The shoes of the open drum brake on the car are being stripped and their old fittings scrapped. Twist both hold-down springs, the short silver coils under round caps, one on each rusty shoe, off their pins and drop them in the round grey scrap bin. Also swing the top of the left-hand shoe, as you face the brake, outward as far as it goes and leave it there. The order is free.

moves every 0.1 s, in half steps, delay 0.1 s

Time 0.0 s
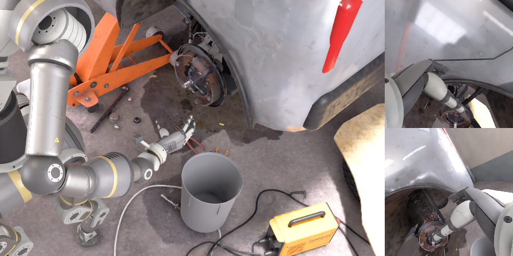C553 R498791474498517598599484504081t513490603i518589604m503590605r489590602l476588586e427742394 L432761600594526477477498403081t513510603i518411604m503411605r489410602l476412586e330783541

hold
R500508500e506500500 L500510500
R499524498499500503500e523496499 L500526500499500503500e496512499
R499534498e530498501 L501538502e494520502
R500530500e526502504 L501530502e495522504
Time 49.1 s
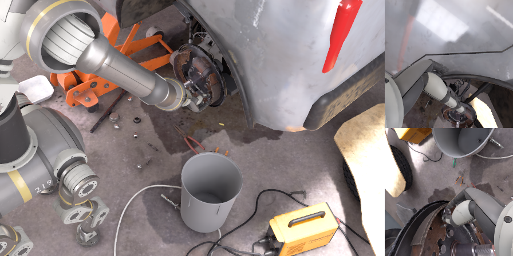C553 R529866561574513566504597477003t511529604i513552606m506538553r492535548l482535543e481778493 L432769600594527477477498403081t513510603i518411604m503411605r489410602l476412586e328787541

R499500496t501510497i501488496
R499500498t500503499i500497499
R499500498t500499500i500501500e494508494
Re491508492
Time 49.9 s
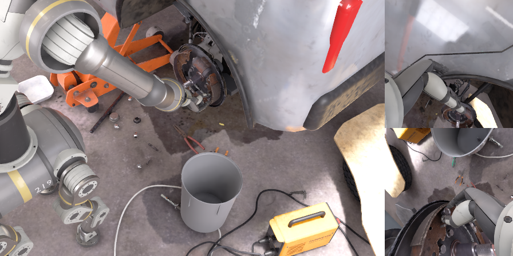C553 R529866562574513566502598479006t512527604i513553606m506538553r492536547l482535543e479779491 L432768600594527477477498403081t513510603i518411604m503411605r489410602l476412586e328787541

R502498499552508544500i500503500
R498498501541504535500i500501500m500499504r500500501l500500502
R501498502535502531500t501499500m500499506r500498505l500499503
R502500499532500530500m500499506r500500504
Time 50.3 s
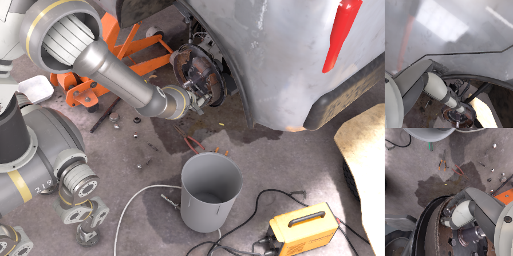C553 R529866562574513566469594516012t512523604i513557606m506537555r492535548l482535544e478782482 L432768600594527477477498403081t513510603i518411604m503411605r489410602l476412586e328787541

R499500498521500519500m500500505r500499503l500498504
Ri499499500m500500502r500500502l500500503
R500500500m500500502
Rr500500502l501500501
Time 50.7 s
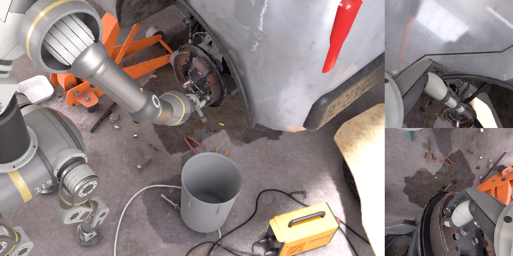C553 R530866561573514567458587528011t512523604i513557606m506537560r492534552l482533548e475784481 L432768600594527477477498403081t513510603i518411604m503411605r489410602l476412586e328787541

R500500500t501499501l501499501
Rt501500501i500497500m500500501r500500503l501499502
Rt501504501i501494500
Rt501505500i501494500
Rt500506500i501493500
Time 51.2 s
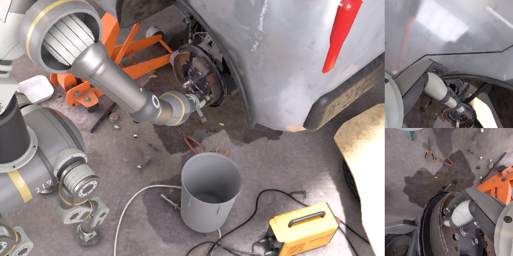C553 R529866561573513567459587527010t512523605i513554606m506536562r492534555l482533550e475784481 L432768600594526477477498403081t513510603i518411604m503411605r489410602l476412586e328787541

Rt500506499i500499499
Rt500503499i500495499
Rt501509497i502489496m500500499r500500499l500500499
Rt501514495i503482494m500500497r500500497l500500498
Rt501517494i503481493
Rm500500497l501500498
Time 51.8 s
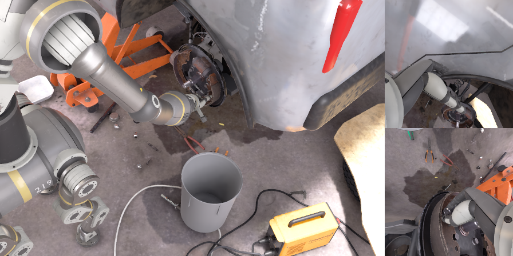C553 R530866562573513567459587527003t513528604i513551606m506537560r492534554l482533549e475784481 L432768600594527477477498403081t513510603i518411604m503411605r489410602l476412586e328787541

R499500498497500497500m500500497r500500498l501500498
R498500501482498483500r500500498
R498500501465498469500m500500497r500500498l500500498
R499500498459498463500e529478524
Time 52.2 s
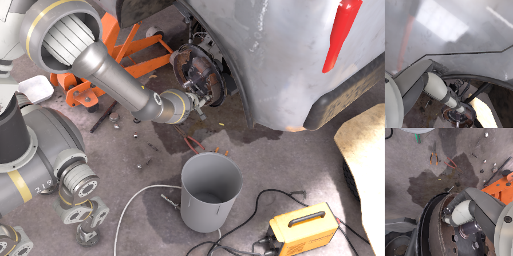C553 R530866562574513566467592519003t513528604i513551606m506537557r492534551l483533547e477783481 L432768600594527477477498403081t513510603i518411604m503411605r489410602l476412586e328787541

R499500496456496461500m500500498r500500498l500500498
R499500496454494462500t501515495m500500498r500500498
R498502494454490462500
R496500493469492474500m500501498r499501498l500501498
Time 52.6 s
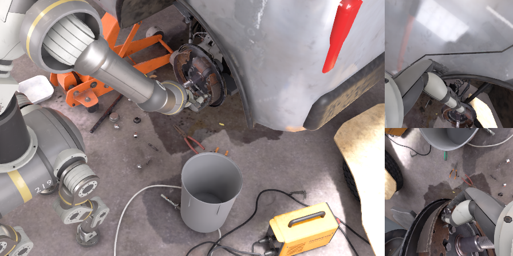C553 R530866561575512565495599487003t513529604i513551606m506537554r492534549l482533545e480780488 L432768600594527477477498403081t513510603i518411604m503411605r489410602l476412586e328787541

R495500491486496488500e489508497
Re491508490
hold
hold
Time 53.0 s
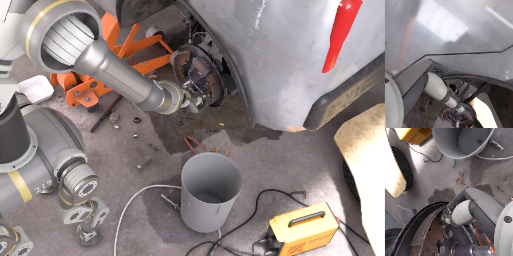C553 R529866560574512566505597477003t512528605i513550606m506538553r491535548l482534543e478781489 L432768600594526477477498403081t513510603i518411604m503411605r489410602l476412586e328787541

Rt502516494r500501499l500501499
R498500501
R489500493
R479500481e495510466
R470502465496498499500e496512447
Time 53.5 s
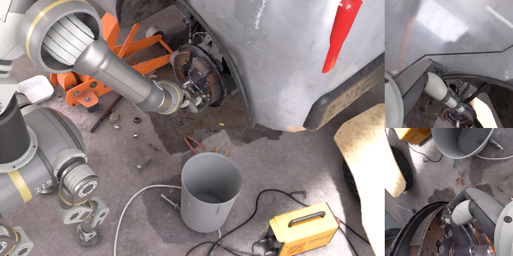C553 R528866560574512566505597477003t512528604i513550606m506538553r491536547l482535543e478781488 L432769600594527477477498403081t513510603i518411604m503411605r489410602l476412586e328787541

R465502450491494497500e504506438
R468506431481486493500e512496431
R473510416472480490500e518490429
R484518409467476487500e516488438
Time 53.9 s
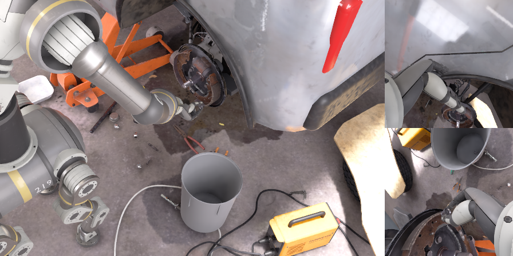C553 R521866549571516569509595469003t512528604i513550606m506538553r491536547l482535543e479782475 L432768600594526477477498403081t513510603i518411604m503411605r489410602l476412586e328787541

R496528409464472486500e513486454
R508536412462472487500e509490468
R512542412462472487500e504496478
R517546415462472485500e498500488
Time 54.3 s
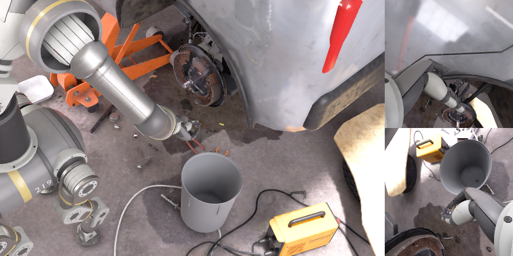C553 R519872530558529576526582449003t512528604i513550606m506538553r491536547l482535543e482780464 L432768600594526477477498403081t513510603i518411604m503411605r489410602l476412586e328787541

R522548416462472485500
R520550418462472487500
R518550419465474488500
R517544428467476489500
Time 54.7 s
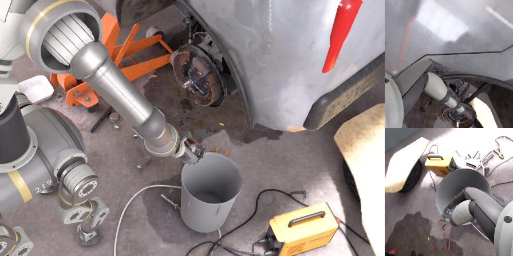C553 R523884511546545577546561436003t512528604i513550606m506538553r491536547l482535543e480781463 L432768600594527477477498403081t513510603i518411604m503411605r489410602l476412586e328787541

R516536438472480490500
R511522461481488493500
R502510485
hold
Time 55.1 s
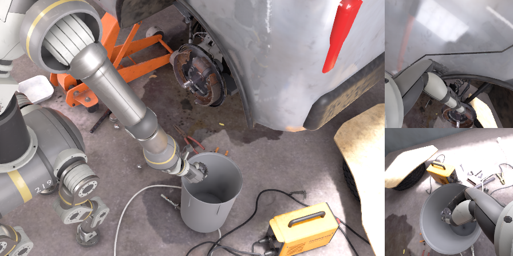C553 R526892498538557572560544433003t512528604i513550606m506538553r491536547l482535543e474785466 L432768600594527477477498403081t513510603i518411604m503411605r489410602l476412586e328787541

hold
Rt503514495i503485494
Rt501506498i501494498
Rt499500500i500501500
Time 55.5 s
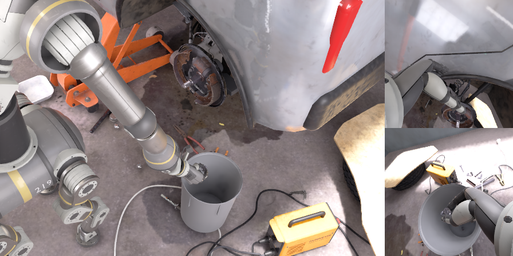C553 R526892498538558572560544433003t512528604i513550606m506538553r491536547l482535543e474785466 L432768600594527477477498403081t513510603i518411604m503411605r489410602l476412586e328787541

Rt499500500
Rt500499500i500501500
hold
Rt500498500i499502500
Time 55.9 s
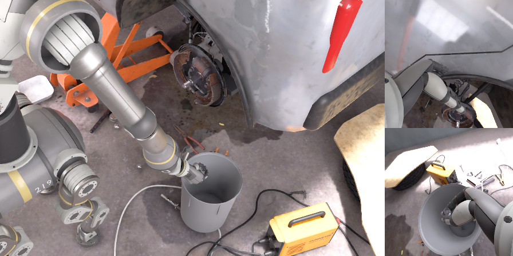C553 R526892498539558572560544433006t512526605i513552606m506538553r491536547l482535543e474785466 L432768600594527477477498403081t513510603i518411604m503411605r489410602l476412586e328787541

Rt500494500i499506500m500500502r500500501l500500501
Ri499506500m500498503r500499503l500499503
Rt501496500m500497505r500498506l500498505
Rm499500504l500499503
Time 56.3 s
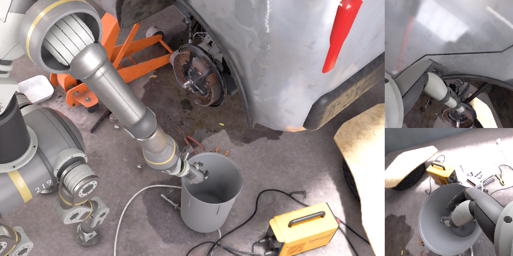C553 R526892498539558572560544433014t512521605i512558606m506537555r492535549l482534544e474785466 L432768600594527477477498403081t513510603i518411604m503411605r489410602l476412586e328787541

Rm499500505r500500503
Ri500499500m500500502r500501503l501500501
Rm500500502r500500502
Rm500500502
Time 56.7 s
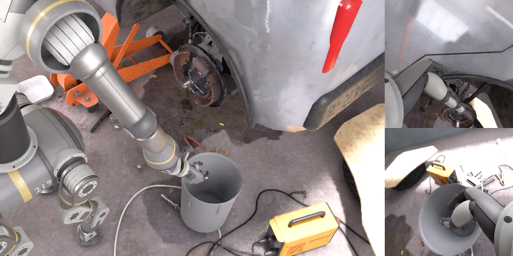C553 R526892498539558572560544433015t513520605i512559606m505536560r492534553l482534547e474785466 L432768600594527477477498403081t513510603i518411604m503411605r489410602l476412586e328787541

Rr500500501l500500501
Rr500500501l500500501
R500498500t500501500m500501501l500500501
R492488496t500497500i501503500m500501501l500500501
R484474490t500494500i501506500l500500501e534472456
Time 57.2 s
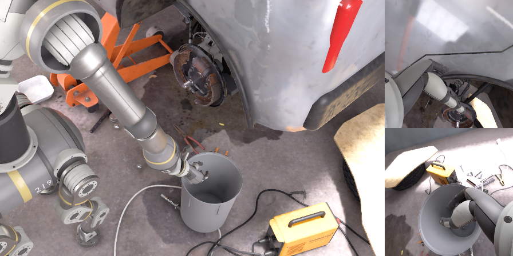C553 R526892498539558572560544433014t513520605i512558606m505536561r492534555l482533549e474785466 L432768600594527477477498403081t513510603i518411604m503411605r489410602l476412586e328787541

R474458483t500490500i500509500
R464446480t500489500i500511500
R457438476t500488500i500512500
R452432475t500490500i500510500
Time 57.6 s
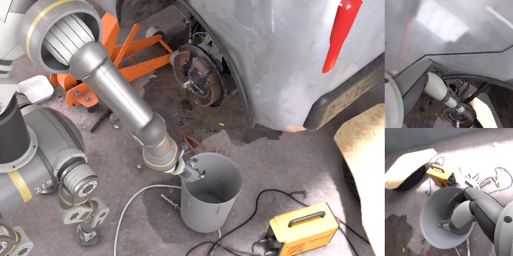C553 R521883494539558572560543433027t513512605i513567606m505537562r492534555l482533549e482777453 L432768600594526477477498403081t513510603i518411604m503411605r489410602l476412586e328787541

R452430475i500506499e525448440
R455432477e520452450
R460442481e512460458
R467454483e506470467
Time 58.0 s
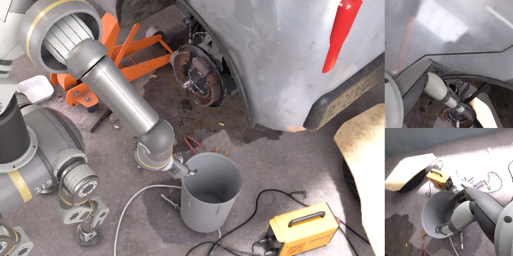C553 R511868489539558572560543433041t513502605i513576605m505537562r492534555l482533549e487766440 L432768600594526477477498403081t513510603i518411604m503411605r489410602l476412586e328787541

R481472491
R493490498
hold
hold
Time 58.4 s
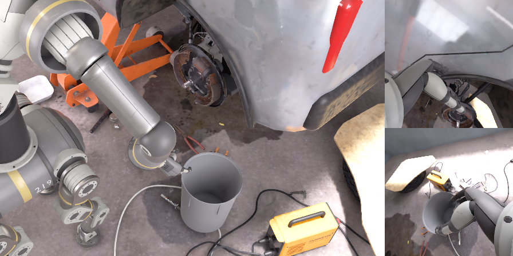C553 R506862486539558572560544433042t513502605i513577605m505537562r492534555l482533549e488761435 L432769600594527477477498403081t513510603i518411604m503411605r489410602l476412586e328787541

hold
hold
hold
hold
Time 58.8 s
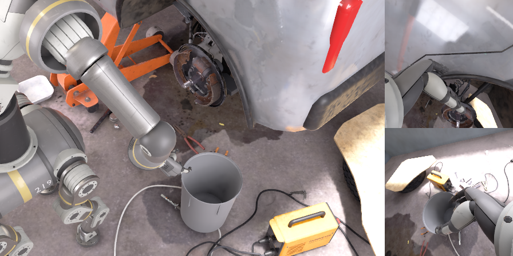C553 R506862486539558572560544433042t513502605i513577605m505537562r492534555l482533549e488761435 L432768600594527477477498403081t513510603i518411604m503411605r489410602l476412586e328787541

hold
hold
hold
hold
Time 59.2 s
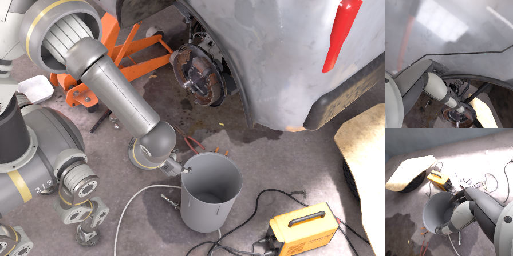C553 R506862486539558572560544433042t513502605i513577605m505537562r492534555l482533549e488761435 L432768600594527477477498403081t513510603i518411604m503411605r489410602l476412586e328787541

done
